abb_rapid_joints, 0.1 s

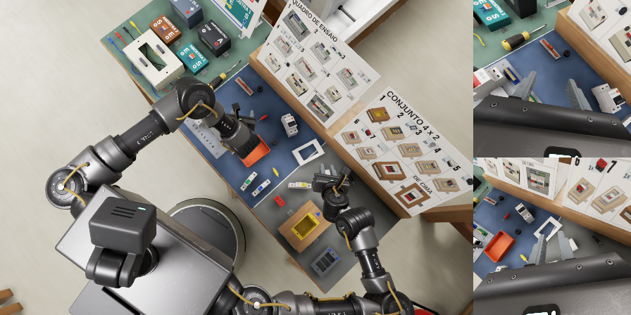R joints 60 61 -73 119 -41 -34 -81, 562 -284 1062, 64 30 -71, 42 -91 0, 24. L joints 92 -12 -136 88 -73 -33 44, 594 92 991, 66 30 -69, 41 -91 0, 60. Torso joints 890. Base. Camera 218 -131 2184, 17 12 -98, 55 -83 0
T_ROB_R: MoveAbsJ [59.7,60.8,-73.1,118.8,-41.4,-33.7,-81.0], vmax, fine, tool0;
T_ROB_R: g_MoveTo 23.9;
T_ROB_L: MoveAbsJ [92.5,-12.4,-136.1,88.2,-73.4,-32.7,43.6], vmax, fine, tool0;
T_ROB_L: g_MoveTo 60.5;
Set_torso [889.7];
Set_base [0.0,0.0,0.0];

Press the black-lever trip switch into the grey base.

T_ROB_R: MoveAbsJ [59.8,60.7,-73.1,118.8,-41.6,-33.7,-80.8], vmax, fine, tool0;
T_ROB_L: MoveAbsJ [91.4,-7.2,-130.9,88.4,-62.5,-42.8,19.1], vmax, fine, tool0;
T_ROB_L: g_MoveTo 63.5;
Set_torso [888.9];
